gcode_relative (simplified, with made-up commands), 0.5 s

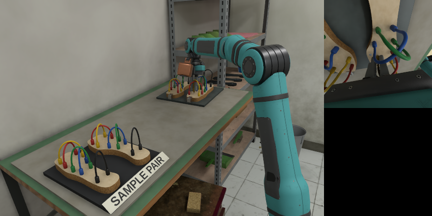R 644 -404 68, -13 26 -96, -98 -20 8, 10. Camera 47 670 490, 56 -73 -39, -81 -58 -6

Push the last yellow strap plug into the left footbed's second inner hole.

G91 G1 X14.8 Y-1.5 Z4.5 A-2.6 B-4.4 C0.1 S0.1
